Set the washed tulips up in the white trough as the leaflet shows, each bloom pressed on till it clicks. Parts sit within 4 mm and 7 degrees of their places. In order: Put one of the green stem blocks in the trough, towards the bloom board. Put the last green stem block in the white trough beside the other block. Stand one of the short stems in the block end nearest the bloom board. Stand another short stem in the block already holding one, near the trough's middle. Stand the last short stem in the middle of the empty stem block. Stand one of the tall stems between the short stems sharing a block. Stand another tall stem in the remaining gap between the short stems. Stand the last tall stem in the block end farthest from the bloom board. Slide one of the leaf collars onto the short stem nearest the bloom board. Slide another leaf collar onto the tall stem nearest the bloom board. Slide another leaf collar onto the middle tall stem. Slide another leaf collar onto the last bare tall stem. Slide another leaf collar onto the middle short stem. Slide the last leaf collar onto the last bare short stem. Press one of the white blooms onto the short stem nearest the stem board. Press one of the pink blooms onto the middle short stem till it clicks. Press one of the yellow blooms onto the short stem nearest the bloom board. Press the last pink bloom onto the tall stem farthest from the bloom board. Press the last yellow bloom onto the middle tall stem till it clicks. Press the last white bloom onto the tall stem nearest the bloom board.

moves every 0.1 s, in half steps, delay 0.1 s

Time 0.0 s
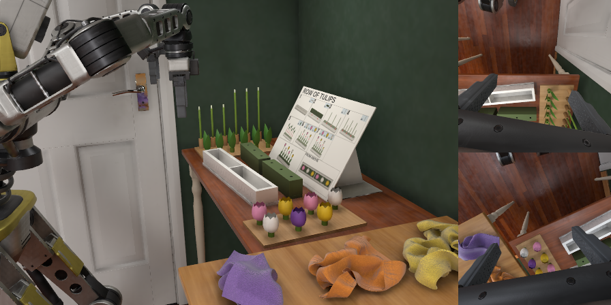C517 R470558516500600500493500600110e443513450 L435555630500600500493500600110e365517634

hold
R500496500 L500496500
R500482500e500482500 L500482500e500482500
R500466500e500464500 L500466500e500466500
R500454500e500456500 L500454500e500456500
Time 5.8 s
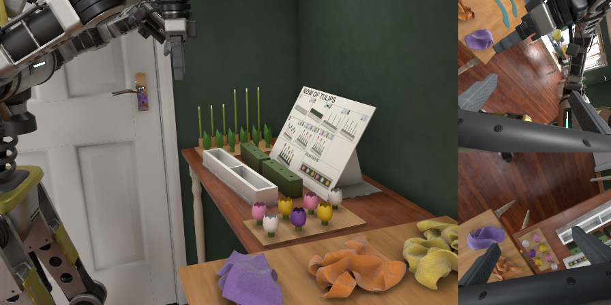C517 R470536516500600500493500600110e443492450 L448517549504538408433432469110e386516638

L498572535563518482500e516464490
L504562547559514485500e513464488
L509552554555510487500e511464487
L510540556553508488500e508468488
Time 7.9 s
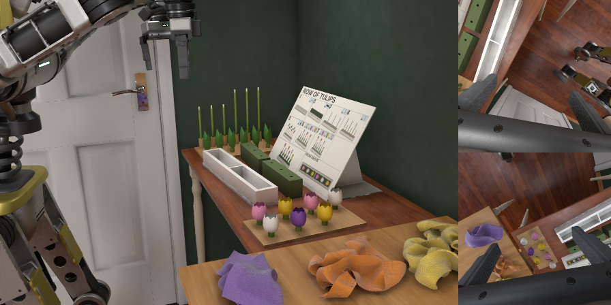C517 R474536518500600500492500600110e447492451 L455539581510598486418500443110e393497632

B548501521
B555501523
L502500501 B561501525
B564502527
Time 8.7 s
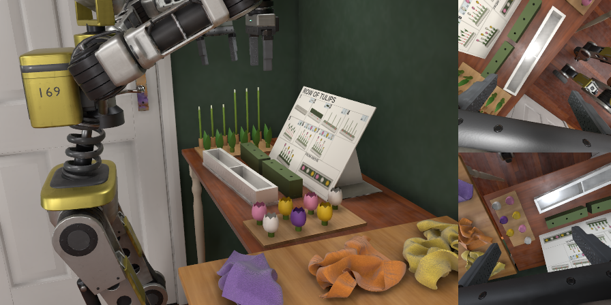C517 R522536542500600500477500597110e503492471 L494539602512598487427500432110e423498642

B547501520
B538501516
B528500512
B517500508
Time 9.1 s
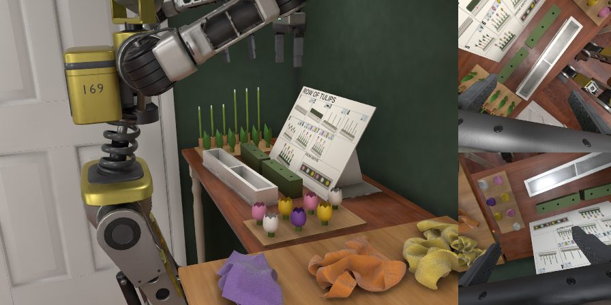C517 R539536554500600500472500596110e526492482 L508539611512598488431500428110e436497648

hold
R497498497
hold
hold
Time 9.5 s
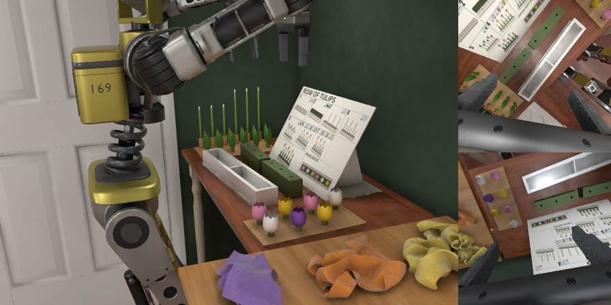C517 R541536555500600500471500596110e531492484 L509539613513598488432500427110e438497649

hold
hold
R500500500
hold
hold
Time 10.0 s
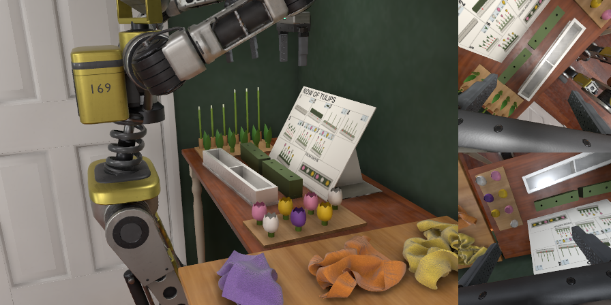C517 R541536555500600500471500596110e531492484 L510539613513598488432500427110e438497649

hold
E499503
E495521
E488549
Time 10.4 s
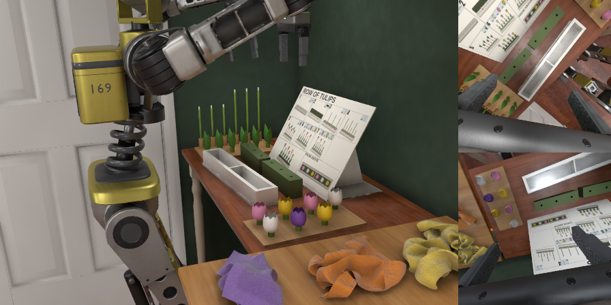C517 R541536555500600500471500596110e531492484 L510539613513598488432500427110e438497649

E482573
E480579
E485561
hold
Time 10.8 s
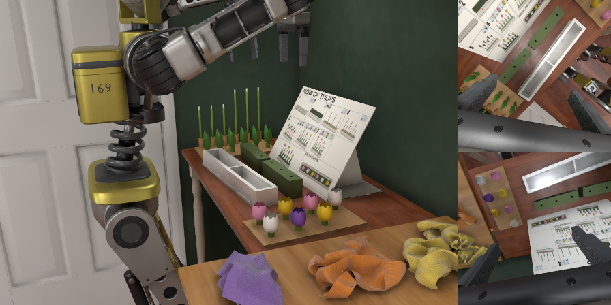C517 R541536555500600500471500596110e531492484 L510539613513598488432500427110e438497649

hold
hold
hold
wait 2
R502500497 L501502498
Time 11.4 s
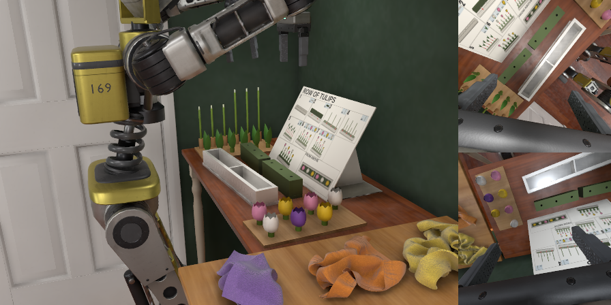C517 R541536555500600500471500596110e531492484 L510539613513598488432500427110e438497649

R505496482 L506516492500502500500
R509494462 L513532485500506500500
R517492436499500502500 L520552475498510499500
R521494415 L527570468497514498462
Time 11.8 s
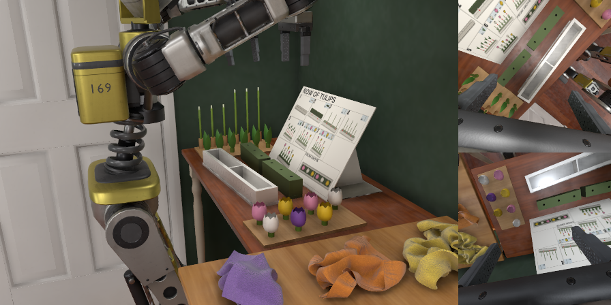C517 R543535551500600500471500596110e532492480 L511542611512598488430500429110e440498649

R525496403501500503500 L530582463497516498500
R526496399499500504500 L533586459498516499500e549506492
R526498399e489510417 L531586458498516499500e554506488
R526500399498500503500e485510419 L533584459497516498500e557514488
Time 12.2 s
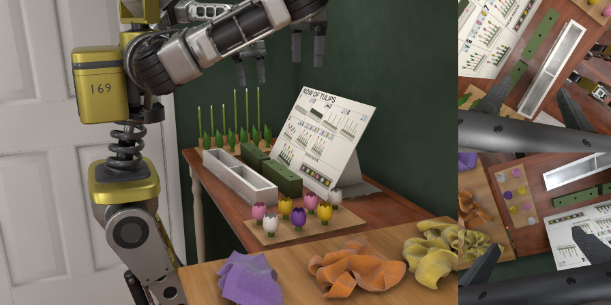C517 R548534530498600500471499596110e532494462 L518560603512598484422499437072e449500648

R524502400e483516423 L532584461495516497500e558520486
R526504399498500503500e479520428 L532586461498516496500
R526504399e477524431 L532588461498516496500
R526506399498500503500e475522437 L532586461497516498500
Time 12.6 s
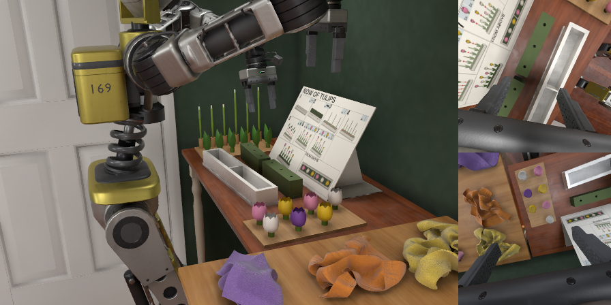C517 R553535508496600499471499596110e528498444 L524579594511598481415499447072e463504645

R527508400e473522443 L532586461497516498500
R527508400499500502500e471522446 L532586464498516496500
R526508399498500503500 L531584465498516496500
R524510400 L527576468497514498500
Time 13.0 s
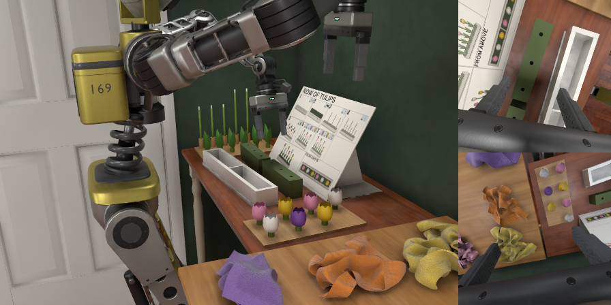C517 R559536485494600499471499596110e522503431 L531598585509597478409499459072e477512639

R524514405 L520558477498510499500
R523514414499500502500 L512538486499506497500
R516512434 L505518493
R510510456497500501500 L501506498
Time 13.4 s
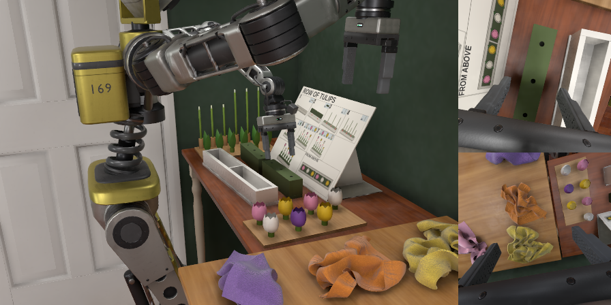C517 R565539464492600498470499596110e516508422 L536611580509597476406500466072e484521634

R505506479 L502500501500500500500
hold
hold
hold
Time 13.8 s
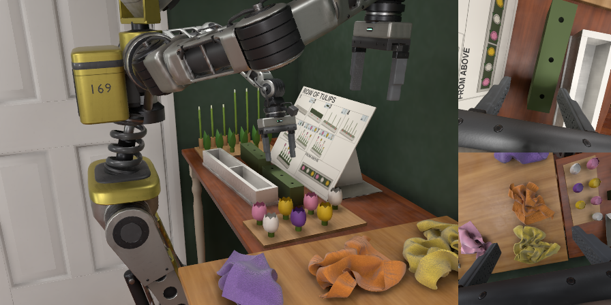C517 R566540458492600497470500596110e515510421 L536612579509597476406500467072e485522634

L499496487
L498494472
L496496456
L496500446500502500500
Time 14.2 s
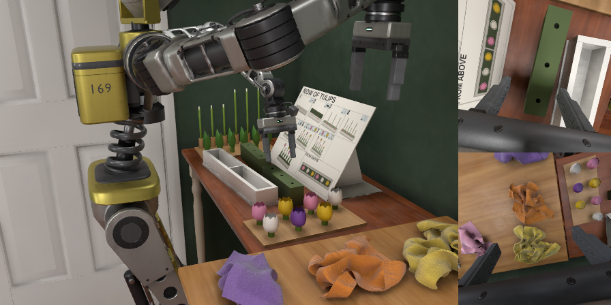C517 R566540458492600497470500596110e515510421 L536611575509597476406500466072e486521632

L498502453
L498506467
L499504484
hold
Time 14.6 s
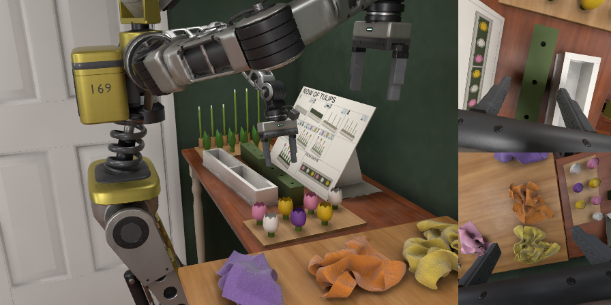C517 R566540458492600497470500596110e515510421 L535612566509597476405500467072e490521627

L500500500
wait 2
L500512500
L500524500
L500536500e511518488
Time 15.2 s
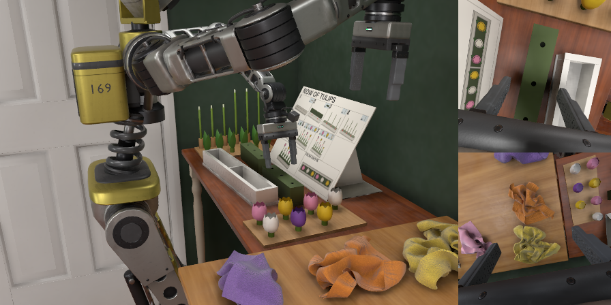C517 R566540459492600497470500596110e515510421 L535614566509597475405500467072e491522627

L500544500e511520488
L500538500
L500526500
L500512500500500500500
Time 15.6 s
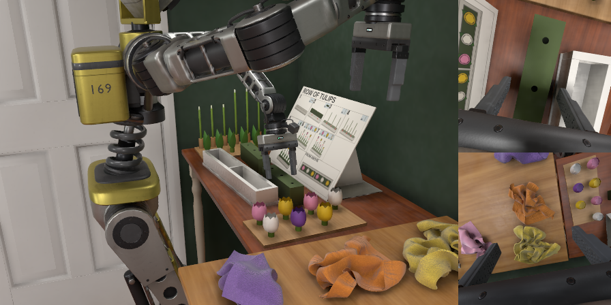C517 R566540458492600497471500596110e515510421 L535622566508597475405500467072e493526625

hold
L500500500
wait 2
L500500500500500500460
L500500500500500500460
L500500500500500500460
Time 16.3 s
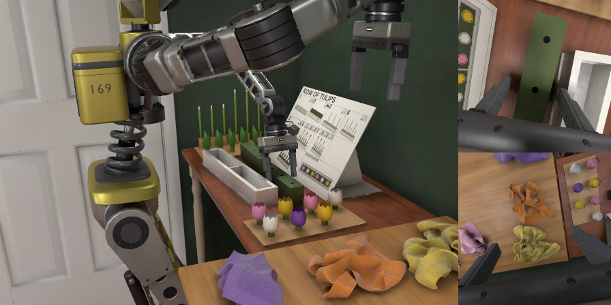C517 R566540459492600497470500596110e515510421 L535623566508597475405500467061e493528624

L500500500500500500490
L500500500500500500490
L500500500500500500490
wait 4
L500484500
L499464502
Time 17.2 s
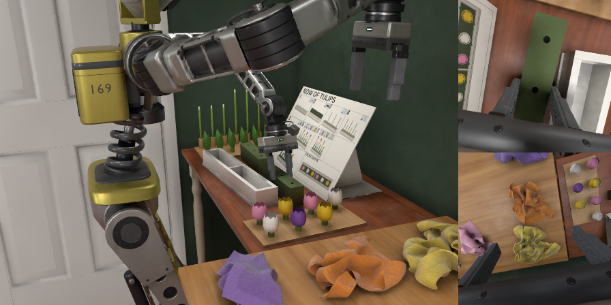C517 R566540459492600497471500596110e515510421 L535623566508597475405500467044e493528624

L494438501500498500500
L482424502500496500500
L455432506500494500500
R500500500 L428454509500494500500
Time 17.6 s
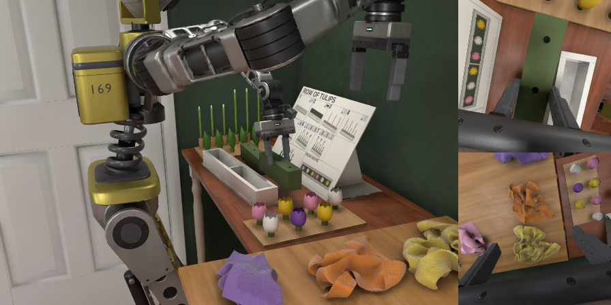C517 R566540458492600497471500596110e515510421 L532609567509597476406500465044e490520628

L417478511499494502500e456486543
L418494510499496502500e459504539
L437504508500496500500e469508527
L458508505e478518519
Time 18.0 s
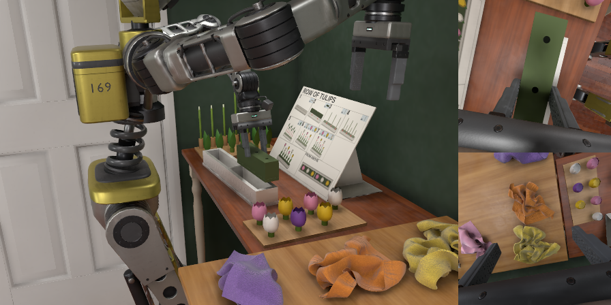C517 R566540459492600497470500596110e515509421 L514605569510596476408500462044e481515636

Re499492502 L482506502
L494502501
hold
hold
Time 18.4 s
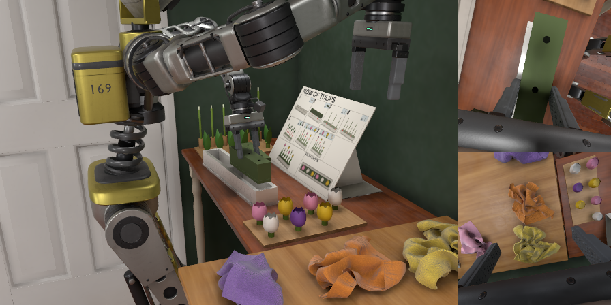C517 R566540459492600497470500596110e515509421 L511606569510597476408500461044e478517639

hold
L501506498
L501514498
L501516498
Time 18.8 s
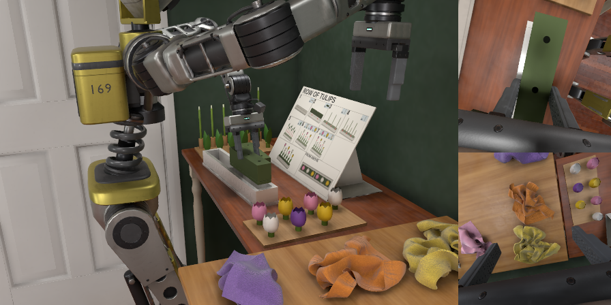C517 R566540459492600497470500596110e515509421 L511607569510597476408500461044e478518639

L500514500
L500514500
L500512500
L500506500
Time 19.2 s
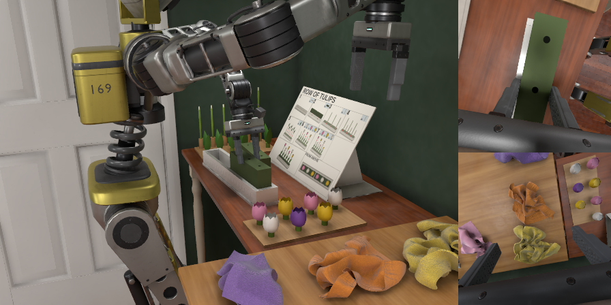C517 R566540459492600497470500596110e515509421 L511611569510597476408500461044e479520638

hold
hold
L500512500
L500526500e502526501
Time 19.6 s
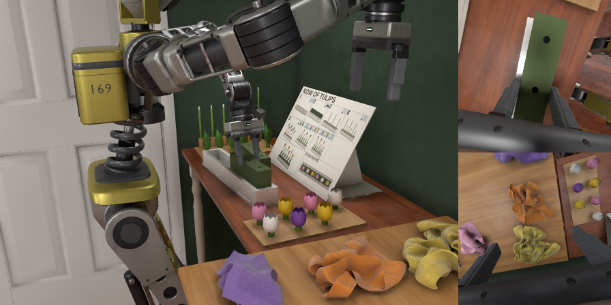C517 R566540458492600497471500596110e515509421 L511611569510597476408500461044e479521638

Re502500501 L500534500e498542503
L499536502
L499530502
L501518498
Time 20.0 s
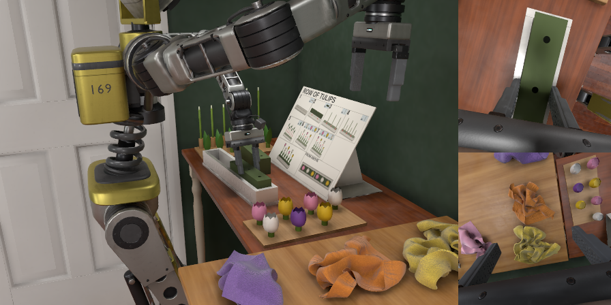C517 R566540459492600497471500596110e515509421 L511619569510597476408500461044e479528638

hold
L500502500
hold
hold
L500500500
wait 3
L500500500500500500516
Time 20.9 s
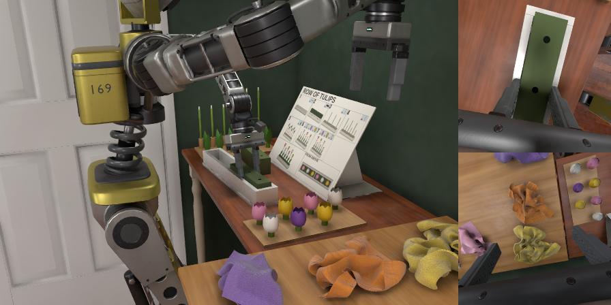C517 R566540458492600497470500596110e515509421 L511621569510597476408500461044e480529638

hold
hold
hold
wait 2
L500482500
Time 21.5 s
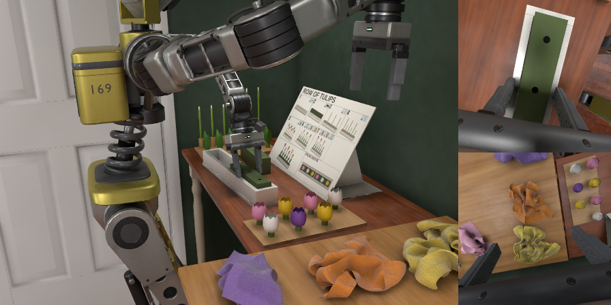C517 R566540458492600497471500596110e515509421 L511621569510597476408500461060e480529638

L501462503
L501448513497500501500
L502444528496502499512
L507460558492504497500
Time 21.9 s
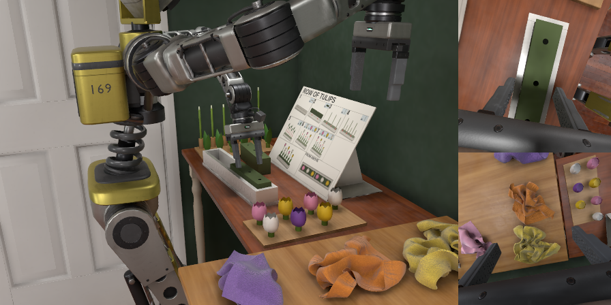C517 R566540458492600497470500596110e515509421 L511612571510596475408500461060e477525640

L510480584491504496500
L510494599489504498500
L512500603492506497500e425500531
L512504603492506497500
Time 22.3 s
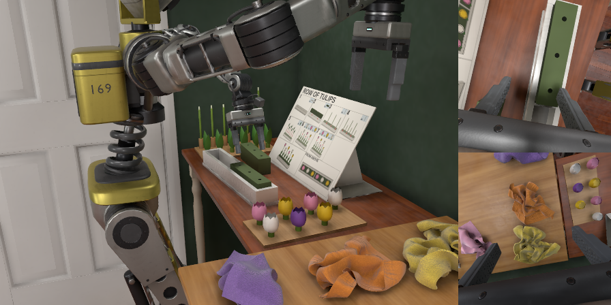C517 R566540459492600497470500596110e515509421 L513608590512594468407499464072e461523649

L512506600491506496500
L511508602491506496500
L511508602492506497500
L511510597492506497500
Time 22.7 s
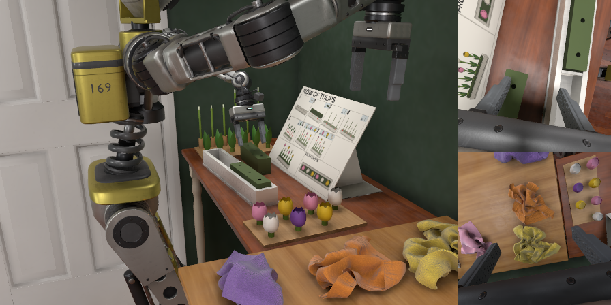C517 R566540459492600497470500596110e515509420 L516609613513591461405499468072e448525653

L510512589492506497500
L507514568495504497500
L504512544497502498500
L503506521498502499500
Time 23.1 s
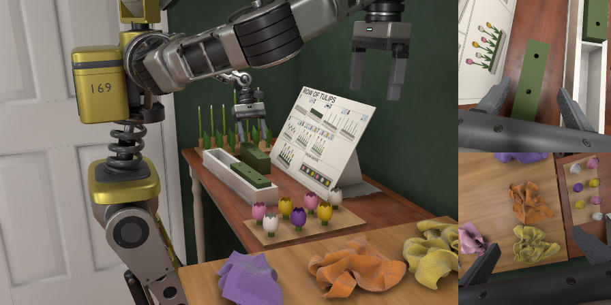C517 R566540459492600497470500596110e515509420 L517611630513589455404500471072e446529653

hold
hold
hold
hold
L500512500
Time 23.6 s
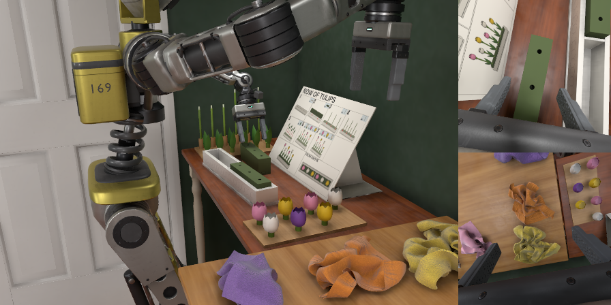C517 R566540458492600497471500596110e515509420 L518612631513588455404500471072e447529653

L500524500
L502536501
L500544500e518512495
L500538500
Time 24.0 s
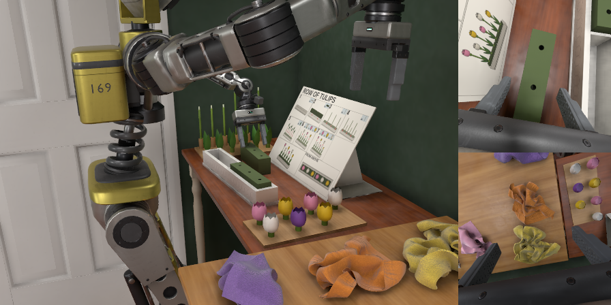C517 R566540458492600497471500596110e515509421 L518618632513588455404500471072e448531653

L500524500
L500512500
hold
hold
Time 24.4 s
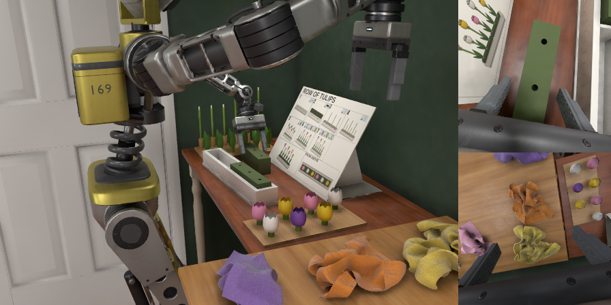C517 R566540459492600497470500596110e515509421 L518623632513588455404500471072e451533652

L500500500500500500460
L500500500500500500460
L500500500500500500460
L500500500500500500460
L500500500500500500490
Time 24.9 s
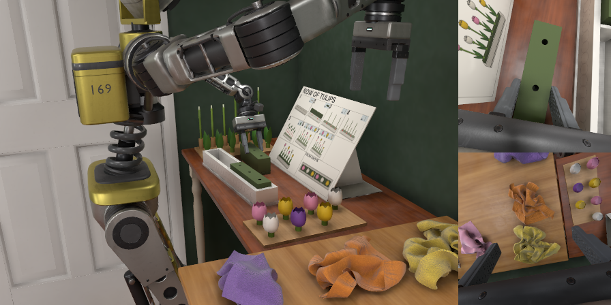C517 R566540458492600497470500596110e515509421 L518623632513588455404500471044e451533652

L500500500500500500490
L500500500500500500490
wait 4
L500486500
L500466500
L497444498500498500500
L489430495500494500500
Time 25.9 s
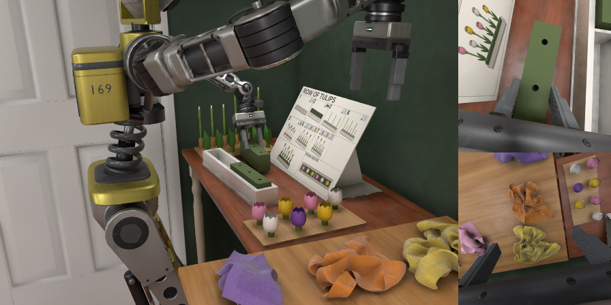C517 R566540459492600497471500596110e515509421 L518618631513588455404500471044e450532653

L468434483500494500500
L444448472500494500500
L428468463499492502500
L423484460497492501500
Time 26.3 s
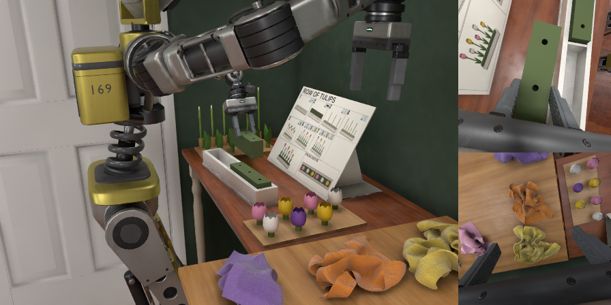C517 R566540459492600497470500596110e515509421 L509605627516589457406500466044e437527655

L425496461498494499500
L433504464500494500500
L450508473499494502500
L468510483
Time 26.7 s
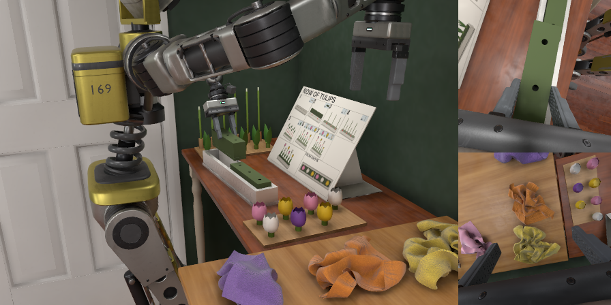C517 R566540458492600497471500596110e515509421 L493605619518588457408500461044e419528653

L486506493
hold
hold
L500500500
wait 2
L497506501
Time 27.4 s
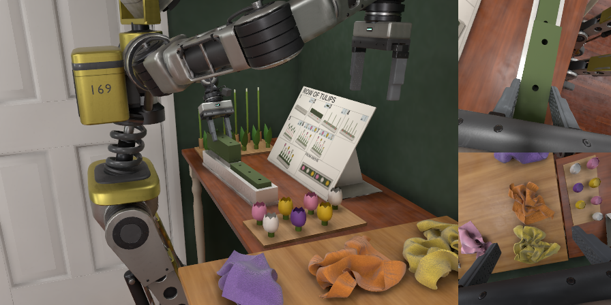C517 R566540459492600497470500596110e515509421 L490606617518588457408500460044e415528653

L497512501
L499516502
L502514501
L500512500
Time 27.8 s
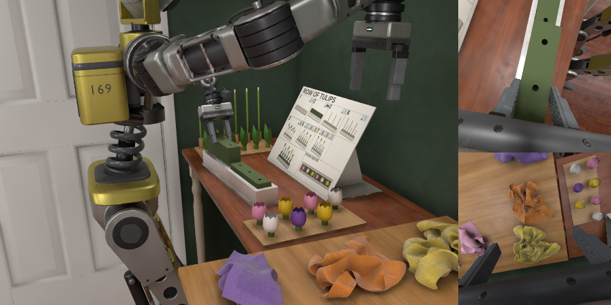C517 R566540459492600497470500596110e515509421 L490608617518588457408500461044e416528653

L498512499
hold
hold
hold
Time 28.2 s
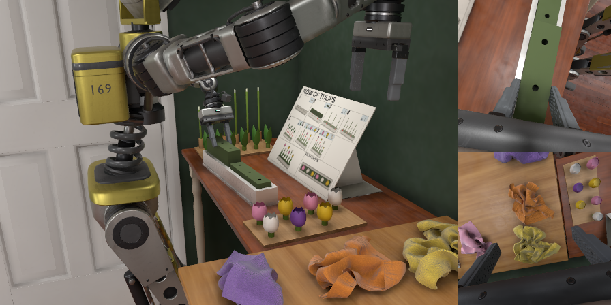C517 R566540459492600497471500596110e515509421 L490611617518588457408500460044e417528653

L502512501
L502526501
L500536500
L498536499
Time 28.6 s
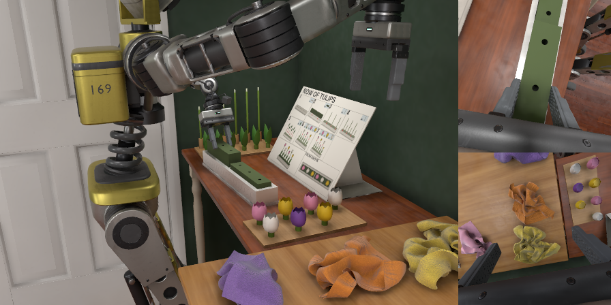C517 R566540458492600497471500596110e515509421 L490614617518588457408500461044e419529653

L500528500
L500518500
L499510502
hold
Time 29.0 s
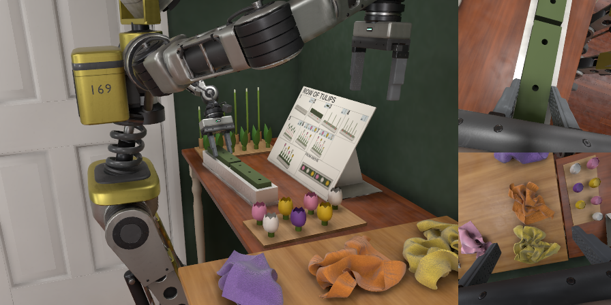C517 R566540459492600497470500596110e515509421 L490620617518588457408500460044e423530654

hold
hold
L500500500
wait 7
L500500500500500500516
hold
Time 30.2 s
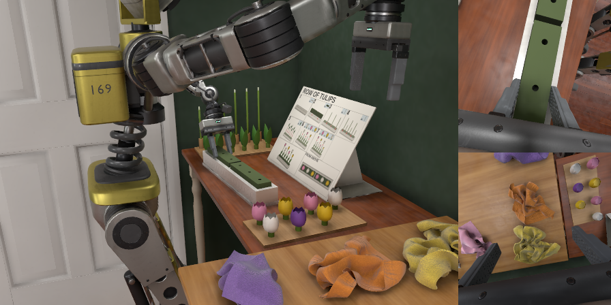C517 R566540458492600497471500596110e515509421 L490620617518588457408500460044e423530654

hold
hold
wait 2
L500482500
L499460502502500501500
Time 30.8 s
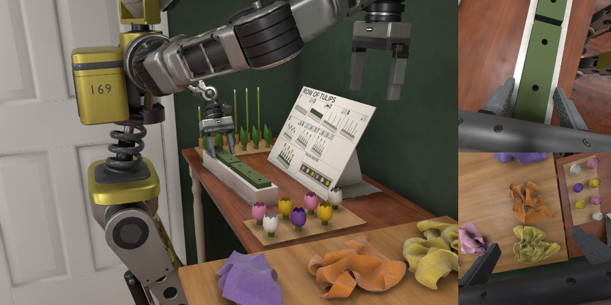C517 R566540458492600497470500596110e515509421 L490620617518588457408500460060e423530654

L498432506506500502500
L498412513511500505468
L495408533514500507500
L490414554515500506500
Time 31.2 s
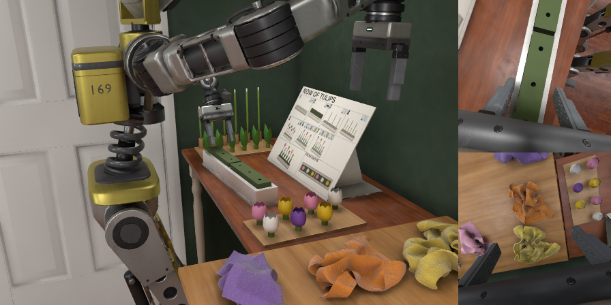C517 R566540458492600497470500596110e515509421 L490606619517591461408500460045e415528653

L487430576515500506500
L484446591516500508500
L484462601516500509500
L484474605516500509500
